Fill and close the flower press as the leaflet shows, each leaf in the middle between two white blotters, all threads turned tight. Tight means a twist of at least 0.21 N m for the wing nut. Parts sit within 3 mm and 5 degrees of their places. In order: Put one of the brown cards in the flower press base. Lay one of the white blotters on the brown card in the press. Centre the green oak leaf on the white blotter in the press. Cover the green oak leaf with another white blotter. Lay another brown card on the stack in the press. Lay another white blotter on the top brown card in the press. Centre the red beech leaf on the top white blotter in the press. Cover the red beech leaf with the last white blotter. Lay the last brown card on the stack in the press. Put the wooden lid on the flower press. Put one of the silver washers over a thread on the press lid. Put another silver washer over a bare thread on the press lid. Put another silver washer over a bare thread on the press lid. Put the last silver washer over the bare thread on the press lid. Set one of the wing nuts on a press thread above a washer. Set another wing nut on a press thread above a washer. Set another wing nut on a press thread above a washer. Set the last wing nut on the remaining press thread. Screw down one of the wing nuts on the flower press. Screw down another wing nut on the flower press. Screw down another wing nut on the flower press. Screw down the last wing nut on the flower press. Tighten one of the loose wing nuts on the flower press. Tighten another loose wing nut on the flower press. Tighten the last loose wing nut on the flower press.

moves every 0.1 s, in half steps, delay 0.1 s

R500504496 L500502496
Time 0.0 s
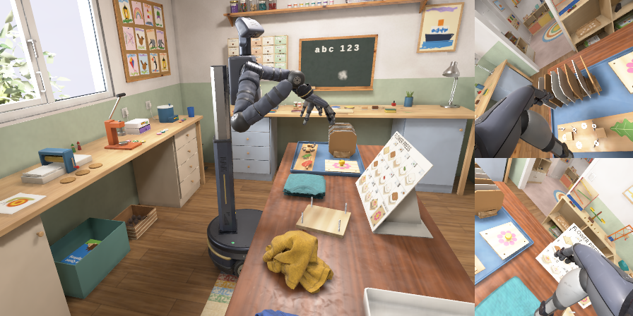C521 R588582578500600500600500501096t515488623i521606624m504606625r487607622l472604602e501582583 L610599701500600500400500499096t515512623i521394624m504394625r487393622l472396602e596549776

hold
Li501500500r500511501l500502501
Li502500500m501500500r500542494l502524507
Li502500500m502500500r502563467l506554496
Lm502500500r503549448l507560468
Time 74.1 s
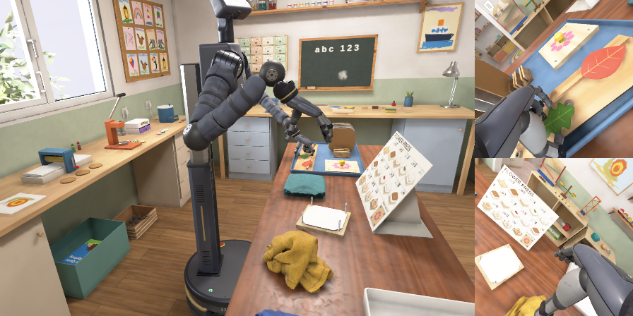C521 R551567468500600500600500490096t515488623i521606624m504606625r487607622l472604602e465567482 L596657674500600500408500540034t515487610i516420611m506457571r490460563l479460557e524561722

Lm500500497r500500497l500500498
hold
Lm500500497r500499497l500500498
hold
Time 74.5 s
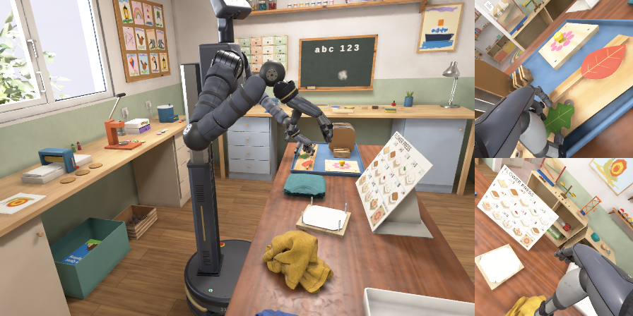C521 R551567468500600500600500490096t515488623i521606624m504606625r487607622l472604602e465567482 L596657674500600500408500540034t515487610i516420611m506457567r490460559l479460554e524561722

Lm500500497l500499498
L502502500
L502498500m500499498r499499499l500499499
L502494500
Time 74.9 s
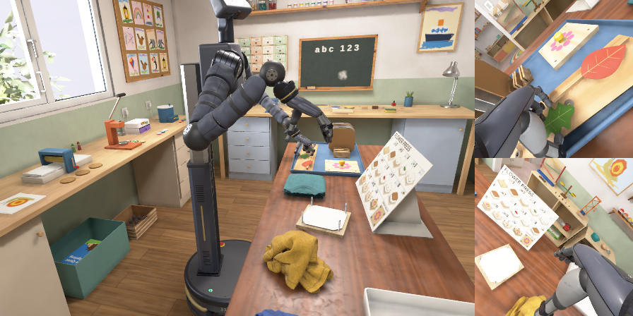C521 R551567468500600500600500490096t515488623i521606624m504606625r487607622l472604602e465567482 L596657674500600500408500540034t515487610i516420611m506456564r490459557l478459552e524560722

L502490498
L502484498m500499500r500499499l500499499
L502478498
L502476500
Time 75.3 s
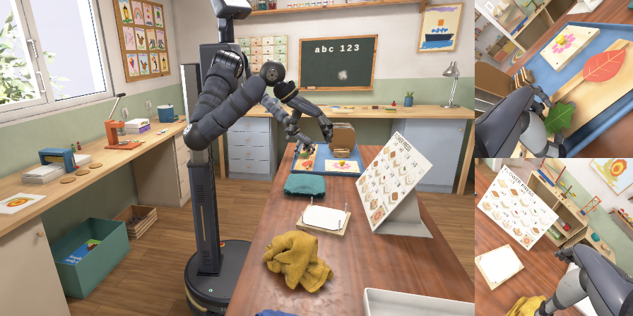C521 R551567468500600500600500490096t515488623i521606624m504606625r487607622l472604602e465567482 L596654674500600500408500540035t516487610i516420611m506455563r490458556l478458551e524559723

L502482500
L500492498
hold
hold
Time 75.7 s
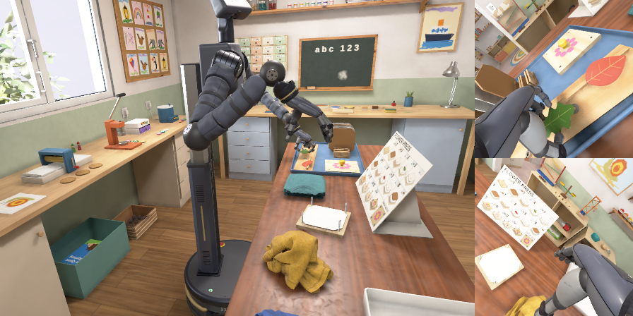C521 R551567468500600500600500490096t515488623i521606624m504606625r487607622l472604602e465567482 L596650674500600500408500540035t516487610i516420611m506455563r490458556l478458551e523556725

hold
B500500498
B500500491
B500500479
L504502498 B500500467
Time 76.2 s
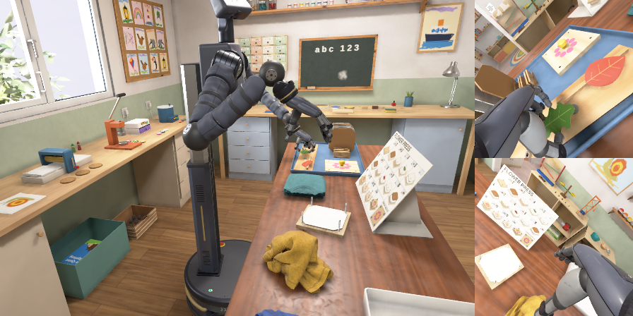C521 R550567467500600500599500489096t515488623i521606624m504606625r487607622l472604602e464567482 L596650673500600500409500540035t516487610i516420611m506455563r490458556l478458551e524556724

R500504496 L504502496 B500500455
B500500446
L513504495 B500500437
R517506496 L515508495502502502500 B500500430
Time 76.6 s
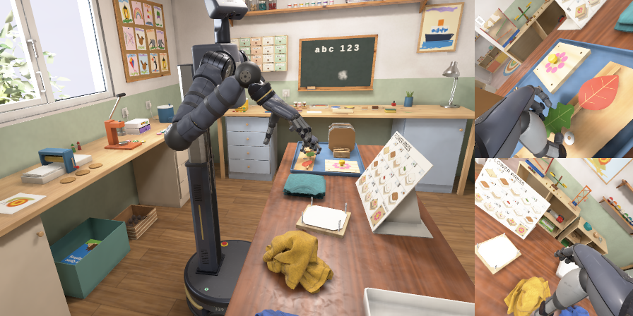C521 R530567459501600500597499477096t515488623i521606624m504606625r487607622l472604602e450567484 L603649658501600500414501551035t516487610i516420611m506455563r490458556l478458551e540557717

R510504497 B500500424
B500500421
B500500420
B501500421
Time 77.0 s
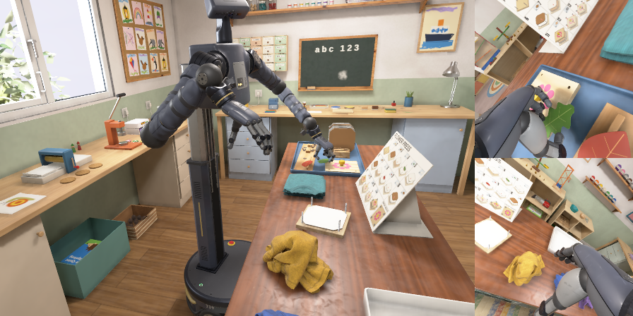C521 R501567450500600500590500457096t515488623i521606624m504606625r487607622l472604602e426567492 L615650628500600501428499569035t516487610i516420611m506455563r490458556l478458551e564556700

B500500425
B499500431
B499500438
B500500446
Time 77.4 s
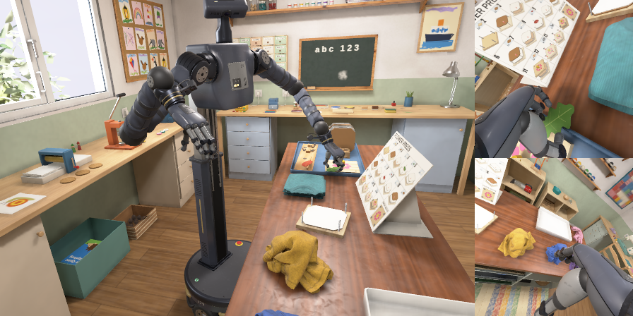C521 R465567449500600500578500438096t515488623i521606624m504606625r487607622l472604602e402568508 L616650597500600501445500584035t516487610i516420611m506455563r490458556l478458551e584556679

B500500456
R508502499 L504504500 B500500467
L502502504 B500500480
B500500492
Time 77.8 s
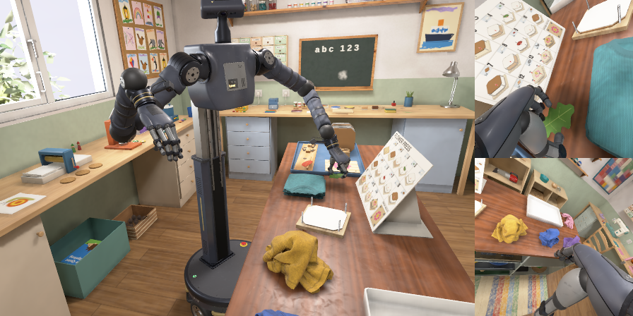C521 R445568452500600500569500428096t515488623i521606624m504606625r487607622l472604602e390568519 L615650578500600501457499590035t516487610i516420611m506455563r490458556l478458551e593556664

R502502500 L502502504498498500500
R504502500
hold
hold
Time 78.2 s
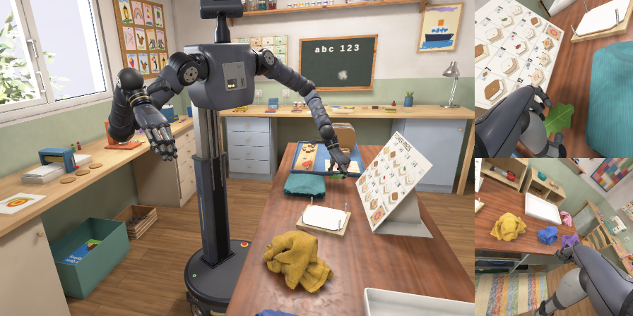C521 R443568452500600500568500426096t515488623i521606624m504606625r487607622l472604602e389568520 L614650576500600500458500591035t516487610i516420611m506455563r490458556l478458551e594556663

hold
hold
L490498479500496500500
L478494454500490500500
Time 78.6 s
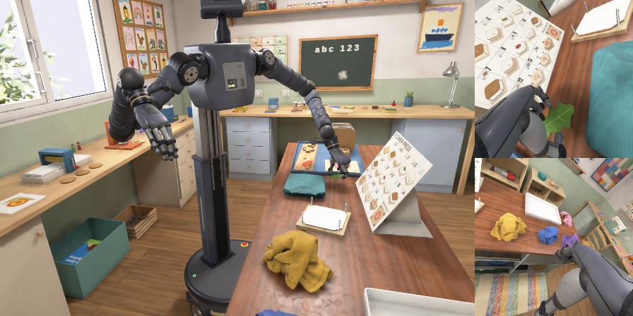C521 R443568452500600500568500427096t515488623i521606624m504606625r487607622l472604602e389568520 L614650577500600500458500591035t516487610i516420611m506455563r490458556l478458551e594556663

L467492428502484498500
L460488412502480498500
L455486403502478498500
L455486403502478496500
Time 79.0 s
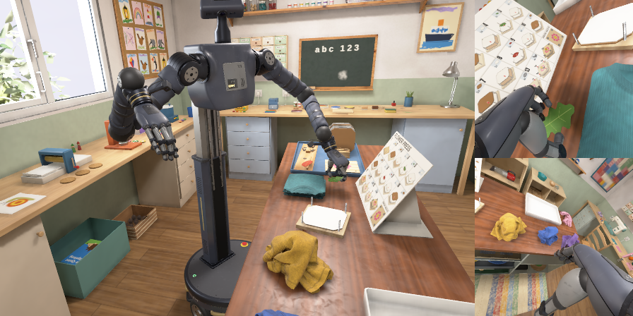C521 R444568452500600500568500427096t515488623i521606624m504606625r487607622l472604602e389568520 L608648563501600501448500586035t516487610i516420611m506455563r490458556l478458551e591566656

L453486401502480496500e476556417
L455484401502480498500e477548407
L455486403502478498500e471544403
L455488403502478498500e464540398
